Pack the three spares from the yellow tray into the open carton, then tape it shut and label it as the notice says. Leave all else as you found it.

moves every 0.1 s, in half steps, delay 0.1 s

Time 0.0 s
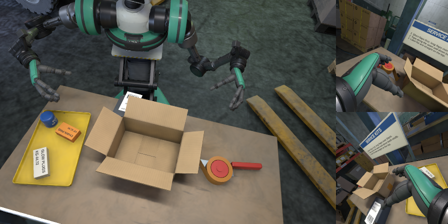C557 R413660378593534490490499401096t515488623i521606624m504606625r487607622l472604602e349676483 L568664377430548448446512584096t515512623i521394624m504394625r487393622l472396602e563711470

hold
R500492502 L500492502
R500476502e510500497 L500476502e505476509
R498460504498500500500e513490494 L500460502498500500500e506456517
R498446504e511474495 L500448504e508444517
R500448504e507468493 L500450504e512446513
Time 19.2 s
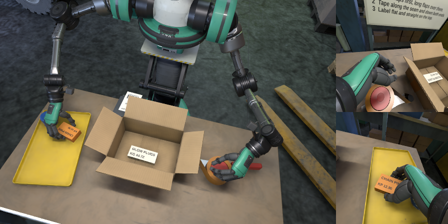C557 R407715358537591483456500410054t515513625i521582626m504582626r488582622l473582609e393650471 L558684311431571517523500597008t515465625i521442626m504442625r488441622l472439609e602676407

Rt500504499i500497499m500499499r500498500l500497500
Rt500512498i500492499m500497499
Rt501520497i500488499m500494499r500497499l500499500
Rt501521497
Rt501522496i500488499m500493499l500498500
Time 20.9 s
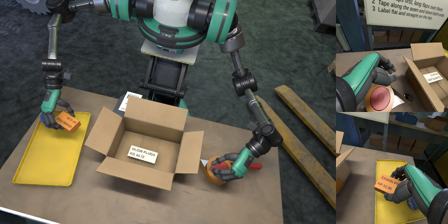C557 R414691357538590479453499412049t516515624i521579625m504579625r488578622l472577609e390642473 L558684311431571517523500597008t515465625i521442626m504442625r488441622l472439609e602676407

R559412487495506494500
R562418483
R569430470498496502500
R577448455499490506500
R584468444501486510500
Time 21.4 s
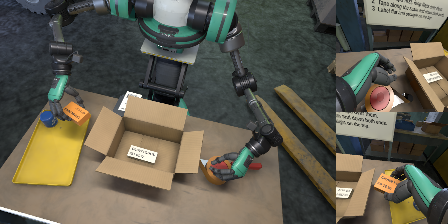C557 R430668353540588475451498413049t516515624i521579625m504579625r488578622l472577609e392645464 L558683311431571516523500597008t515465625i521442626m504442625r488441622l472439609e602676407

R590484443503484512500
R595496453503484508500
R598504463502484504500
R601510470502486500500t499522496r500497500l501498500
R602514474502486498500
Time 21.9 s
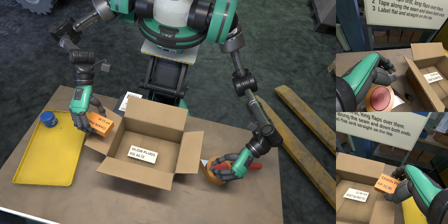C557 R455665340536592483464497407049t516515624i521579625m504579625r488578622l472577609e403652439 L558684311431571517523500597008t515465625i521442626m504442625r488441622l472439609e602676407

R600518477502486498500
R598522477504488498500
R590536478502490498500
R576552481500494498500e547526473
R553552488500496500500e537528488
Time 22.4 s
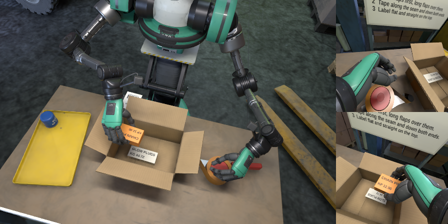C557 R482671334539592490475500403049t516515625i521579625m504579625r487578622l473577609e416655424 L558684311431571517523500597008t515465625i521442626m504442625r488441622l472439609e602676407

R532544494
R514524498
L500500502
hold
hold
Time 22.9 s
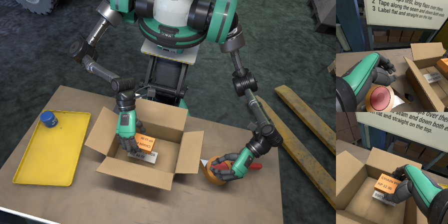C557 R491681332539592491477500403049t516515625i521579625m504579625r487578622l473577609e422660423 L558684311431571517523500597008t515465625i521442626m504442625r488441622l472439609e602676407

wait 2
R498522500
R498550500
R500576502
R500584502500502500500
R500574502
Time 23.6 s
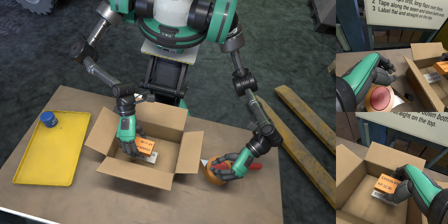C557 R491691332539592491477500403049t516515625i521579625m504579625r487578622l473577609e422663425 L558684311431571517523500597008t515465625i521442626m504442625r488441622l472439609e602676407

R500558502
R500544502
R500536502t498517497i500491499m501495499l500499500
R500520500t499506500i500497500m500498500r500499500
Rt500499500i500501500m500501500r500501500l500501500
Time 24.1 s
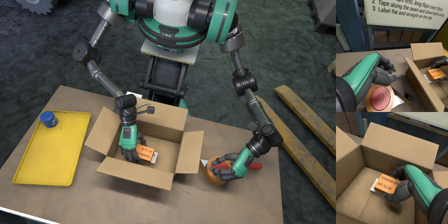C557 R491707333539592491476500403049t516515625i521579625m504579625r487578622l473577609e423668428 L558684311431571517523500597008t515465625i521442626m504442625r488441622l472439609e602676407

Rt500499500i500502500m500502500r500502500l500502500
Rt500499500i500502500m500502500r500502500l500503500
Rt500499500i500502500m500503500r500503500l500503500
Rt500495500i500505500m500505500r500506500l500507500
Rt500491500i500508500m500508500r500509500l501509500
Rt499494500i500506500m500506500l501506500
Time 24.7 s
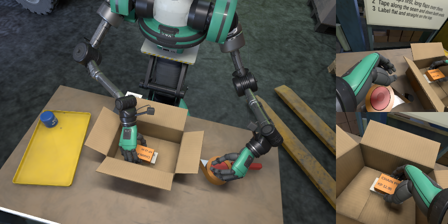C557 R491707333539592490476500403060t516509625i521584625m504584625r487584622l472584609e423668428 L558684311431571517523500597008t515465625i521442626m504442625r488441622l472439609e602676407

hold
Rl500501500
hold
Rl499502499
hold
hold
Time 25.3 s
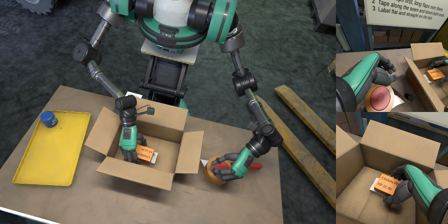C557 R491707333539592490476500403070t515504625i521589625m504589625r487589622l473590609e423668428 L558684311431571517523500597008t515465625i521442626m504442625r488441622l472439609e602676407

R500474500
R500444502e495488493
R500414502e492480487
R500400502e492470481
R498390502e491462477
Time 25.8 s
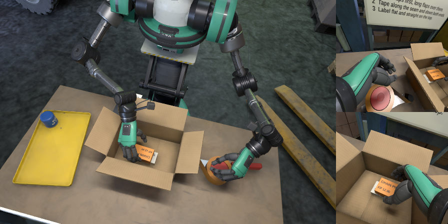C557 R491697333539591490476500403070t515504625i521589625m504589625r487589622l473587610e422665427 L558684311431571517523500597008t515465625i521442626m504442625r488441622l472439609e602676407

R495390507504500498500t500497500i500504500m500504500r500504500l499507498e491460477
R480398520509500495500t500495500i500506500m500506500r500505500e482464486
R462408535513500492500l499507497
R445426550519500488500m500502500
R435442562524502485500
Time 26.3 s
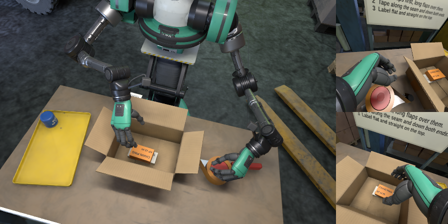C557 R486669337542591495476506403079t515500625i521594626m504594625r487594622l472593608e418656423 L558684311431571517523500597008t515465625i521442626m504442625r488441622l472439609e602676407

R429450568528502485500
R427454569528500485500
R423460569526500485500
R421468569524502485500e462490553
R417480570519502488500e461496563
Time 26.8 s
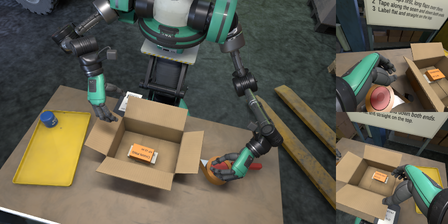C557 R468655355554583515477531408080t515499625i521595625m504594625r487594622l473592608e406649433 L558684311431571517523500597008t515465625i521442626m504442625r488441622l472439609e602676407

R413496568513502490500
R411516564
R410528561498500498500
R412542554492502501500
R417550548489504505500
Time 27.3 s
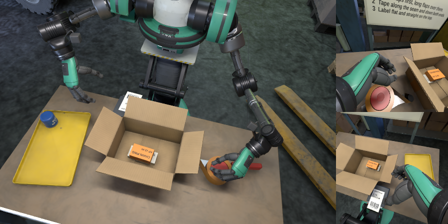C557 R444655372560578520478540411080t515499625i521595625m504594625r487594622l473592608e394647456 L558684311431571517523500597008t515465625i521442626m504442625r488441622l472439609e602676407

R429546534489504507500
R442538523493504507500
R450534518493504507500e493400561
R443540513493508513500e500346552 Le500498498
R429546510492514517500e510352533
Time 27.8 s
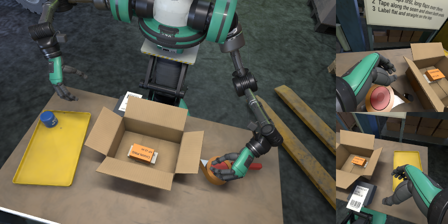C557 R426667380557582510472531409080t515499625i521595625m504594625r487594622l473592608e389630481 L558684311431571517523500597008t515465625i521442626m504442625r488441622l472439609e602676407

R414552506492520521500e514406515
R409550498493524525500e508458503
R415552492495526529500
R420548485497526528500
R424546483497526528500
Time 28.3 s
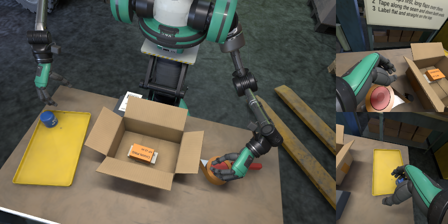C557 R403680380539592496452517414080t515499625i521595625m504594625r487594622l473592608e391608485 L558684311431571517523500597008t515465625i521442626m504442625r488441622l472439609e602676408

R426546482497526528500
R432540484497524525500
R446532488498520518500
R467520492499514512500
R485508496499506506500
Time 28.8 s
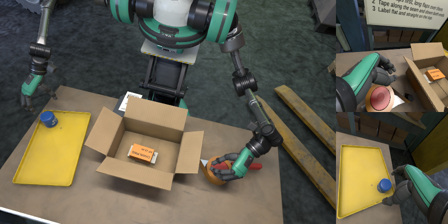C557 R384692375516598489433503426080t515499625i521595625m504594625r487594622l473592608e389628483 L558684311431571517523500597008t515465625i521442626m504442625r488441622l472439609e602676407

hold
hold
hold
hold
hold
R502516496
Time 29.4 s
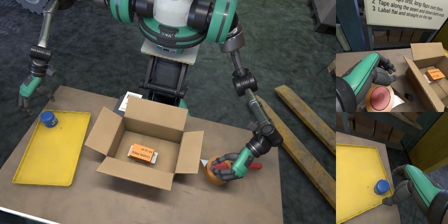C557 R382693375513598488431500428080t515499625i521595625m504594625r487594622l473592608e389632483 L558684311431571517523500597008t515465625i521442626m504442625r488441622l472439609e602676407

R503534490500500502500
R504550485
R506556483t500501500i500498500m500498500r500498500l500498501
R506552485t500504500i500495500m500495500r500496500
R505544489r500496500
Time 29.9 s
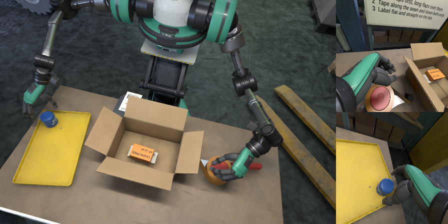C557 R383703372513598488431500427080t515499625i521594625m504594625r487594622l473592608e392645481 L558684311431571517523500597008t515465625i521442626m504442625r488441622l472439609e602676407

R503538494t500503500i500495500m500495500r500496500
R504532498t500503500r500497500
R504518500t500501500i501500500m500500499
R502506500t500505500i500498500m500499500
Rt500501500i500499500
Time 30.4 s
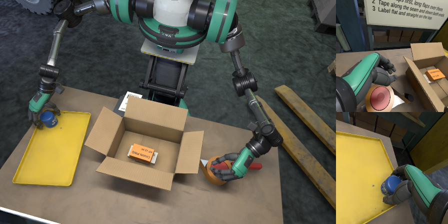C557 R385712370513599488431500427069t515504625i521588625m504588625r487588622l473590609e394652479 L558684311431571517523500597008t515465625i521442626m504442625r488441622l472439609e602676407

Rt500502500i500498500r500496500l500496500
Rt500509500i500495500m500496500r500493500l500493500
Rt500503500m500495500r500496500l500497500
Rt500503500i500495500m500495500r500495500l500495500
Rt500503500i500495500m500495500r500495500l500495500
